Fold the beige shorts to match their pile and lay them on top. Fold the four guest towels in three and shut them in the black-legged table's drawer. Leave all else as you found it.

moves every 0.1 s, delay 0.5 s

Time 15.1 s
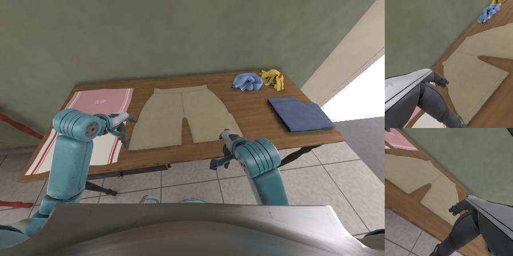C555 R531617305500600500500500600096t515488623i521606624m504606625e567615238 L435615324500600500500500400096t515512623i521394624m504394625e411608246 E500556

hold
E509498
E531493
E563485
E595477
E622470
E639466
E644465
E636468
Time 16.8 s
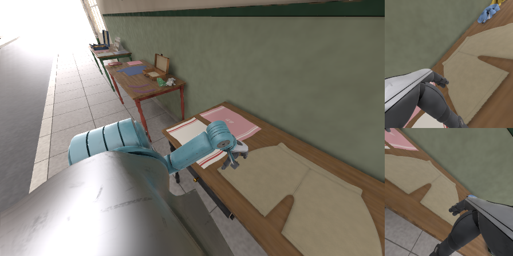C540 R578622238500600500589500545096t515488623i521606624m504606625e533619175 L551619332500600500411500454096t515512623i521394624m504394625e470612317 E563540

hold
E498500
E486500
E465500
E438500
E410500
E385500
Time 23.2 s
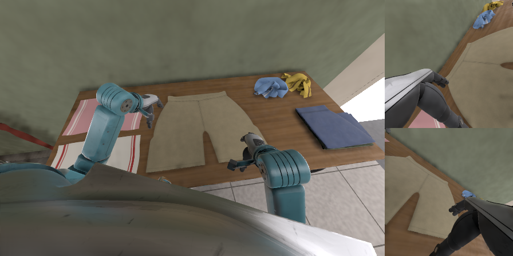C558 R548617296500600500525500597096t515488623i521606624m504606625e564614221 L459615338500600500475500403096t515512623i521394624m504394625e416607268 E515558

B487518506
hold
hold
hold
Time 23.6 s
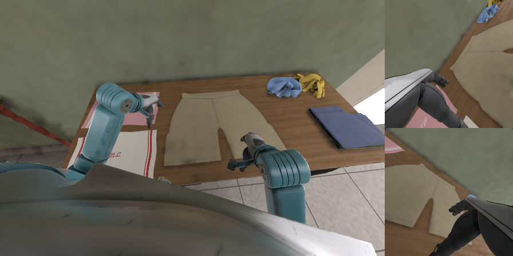C558 R548617296500600500525500597096t515488623i521606624m504606625e566614221 L460614339500600500475500403096t515512623i521394624m504394625e417607269 E515558

hold
hold
hold
hold
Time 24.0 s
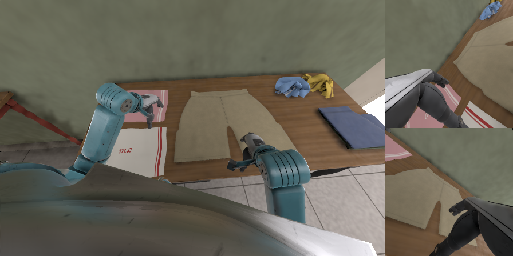C558 R548617296500600500525500597096t515488623i521606624m504606625e565614221 L460614339500600500475500403096t515512623i521394624m504394625e416607268 E515558

hold
hold
R484498504500495500500t500505501i500495501m500495500 L509499515500501498500t500496501i500505501m500505500
R469496508500490500500t500510501i500490501m500489500 L518497530499502496500t500490501i500510501m500511500
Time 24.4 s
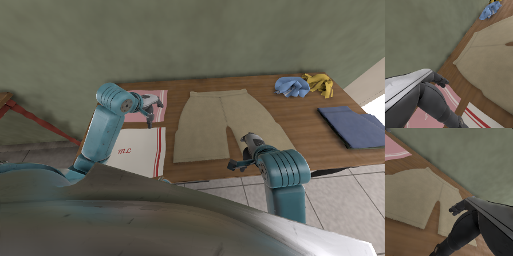C558 R548617296500600500525500597096t515488623i521606624m504606625e565614221 L460614339500600500475500403096t515512623i521394624m504394625e417607269 E515558

R463495511500488500500t500511501i500488501m500488500 L522497537499503496500t500489501i500512501m500512500
R462495511500488500500t500512500i500488500m500488500 L521497537499503496500t500487500i500512500m500512500
R462495510500488500500t500512500i500489500m500488500 L522496536500502495500t500488500i500511500m500512500
R462495510500488501500t500508500i500495500m500493500e492497523 L522496537500502495500t500492500i500505500m500507500
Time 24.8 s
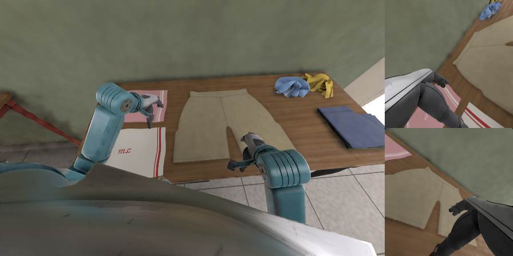C558 R546616297500600500523500597096t515489623i521604625m504605625e564614223 L461614341501600500475500403096t515511623i521396625m504395625e418607271 E515558

R462496510500488501500t500511500i500494500m500496500e498495527 L522497537500503495500t500489500i500506500m500504500
R463496510500488500500t500502500i500499500m500498500e500494529 L522497537500503495500t500498500i500501500m500502500
R463495510500488500500t500505500i500497500m500498500e501492532 L522496536500502495500t500495500i500503500m500502500
R462495510500488501500t501518498i500488499m500492499e503489534 L521496537500502495500t501482498i500512499m500508499
